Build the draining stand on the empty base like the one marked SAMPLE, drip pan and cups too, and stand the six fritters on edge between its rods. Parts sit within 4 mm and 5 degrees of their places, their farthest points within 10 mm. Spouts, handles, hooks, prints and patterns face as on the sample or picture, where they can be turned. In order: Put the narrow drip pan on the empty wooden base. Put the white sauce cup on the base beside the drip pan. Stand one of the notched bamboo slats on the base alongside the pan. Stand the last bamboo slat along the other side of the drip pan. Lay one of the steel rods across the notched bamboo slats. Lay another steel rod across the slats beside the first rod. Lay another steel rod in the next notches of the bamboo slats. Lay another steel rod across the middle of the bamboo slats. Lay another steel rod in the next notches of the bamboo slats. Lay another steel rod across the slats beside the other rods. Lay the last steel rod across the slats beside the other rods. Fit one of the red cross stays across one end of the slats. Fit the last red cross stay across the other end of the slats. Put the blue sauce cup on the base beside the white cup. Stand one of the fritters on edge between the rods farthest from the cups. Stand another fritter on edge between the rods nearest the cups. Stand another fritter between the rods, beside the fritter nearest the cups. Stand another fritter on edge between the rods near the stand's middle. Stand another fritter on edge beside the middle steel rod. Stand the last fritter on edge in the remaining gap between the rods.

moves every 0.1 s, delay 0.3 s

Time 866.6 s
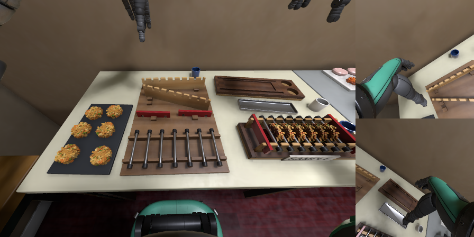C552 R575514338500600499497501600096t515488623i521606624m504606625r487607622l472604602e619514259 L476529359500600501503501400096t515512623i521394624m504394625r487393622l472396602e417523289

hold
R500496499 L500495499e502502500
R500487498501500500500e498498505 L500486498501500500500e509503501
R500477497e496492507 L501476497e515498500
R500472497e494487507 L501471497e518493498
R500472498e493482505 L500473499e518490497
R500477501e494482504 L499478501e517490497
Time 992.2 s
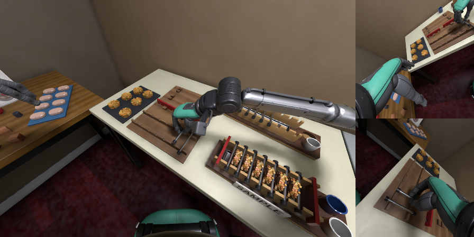C548 R508588315500600500417500556004t515537625i524556626m507556626r490541559l479541554e610543277 L400550298500600501459501409096t515512623i521394624m504394625r487393622l472396602e383512193

R559489509501502501500
R559491509
R559493509500502500500
R559495508500502500500
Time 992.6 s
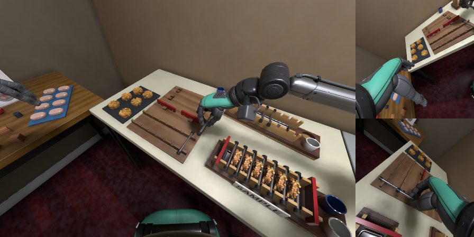C548 R533580319498600501418498558004t515537625i524556626m507556626r490541559l479541554e624537255 L400550298500600501459501409096t515512623i521394624m504394625r487393622l472396602e382512194

R559498509500502500500
R560501509501502501500
R560503509
R560504509501502500500
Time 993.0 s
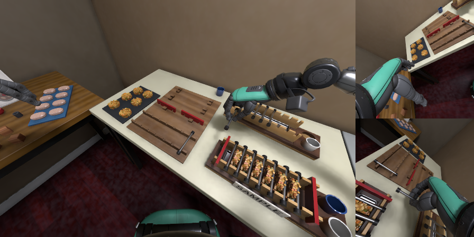C548 R553577322497600502420497560004t515537625i524556626m507556626r490541559l479541554e628534243 L400550298500600501459501409096t515512623i521394624m504394625r487393622l472396602e382512194

R559504509500502500500
R559504508500502501500
R559504509501502501500
R556506508
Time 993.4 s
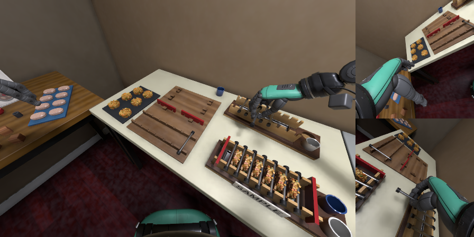C548 R577578326496600503421495562004t515537625i524556626m507556626r490541559l479541554e629532233 L400550298500600501459501409096t515512623i521394624m504394625r487393622l472396602e382512194

R540511506
R522515503500501500500
R508512501
hold
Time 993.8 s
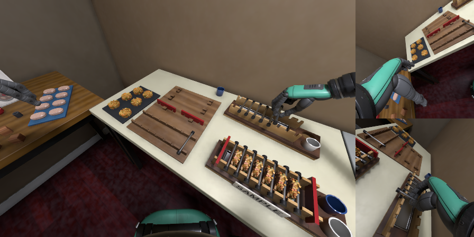C548 R601580329495600504423493564004t515537625i524556626m507556626r490541559l479541554e629531231 L400550298500600501459501409096t515512623i521394624m504394625r487393622l472396602e382512194

R500500500
hold
hold
R500505500500501500500
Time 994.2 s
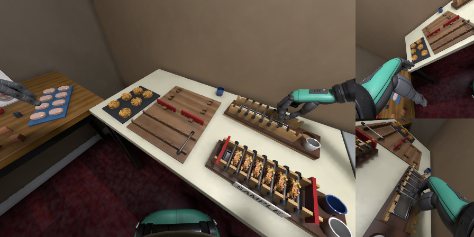C548 R606585330495600504424493564004t515537625i524556626m507556626r490541559l479541554e629531232 L400550298500600501459501409096t515512623i521394624m504394625r487393622l472396602e382512194

R501510500499501501500
R501513500499501501500
R501511501
R500507500
hold
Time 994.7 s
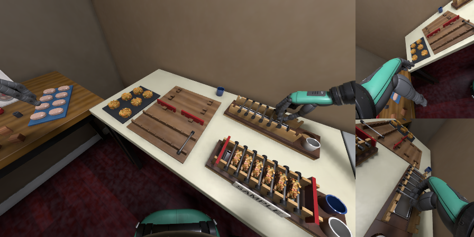C548 R607588330494600503425493565004t515537625i524556626m507556626r490541559l479541554e629532232 L400550298500600501459501409096t515512623i521394624m504394625r487393622l472396602e382512194

hold
hold
hold
Rt500506499i500497499m499497499
R500499500t500502500i500499500m500499500
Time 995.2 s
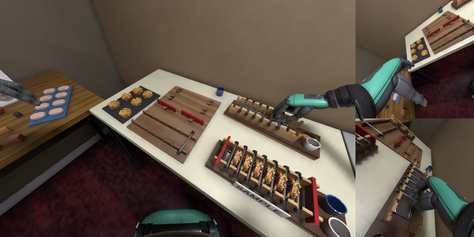C548 R607590330494600503425493565004t515537625i524556626m507556626r490541559l479541554e629532232 L400550298500600501459501409096t515512623i521394624m504394625r487393622l472396602e382512194

Rt500499500i500501500m500501500
R500498500i499501500
Rt500498499i499502499m500502499
Rt500498500i500503500m500502500
Rt500494500i500506500m500506500r500500501l500500501
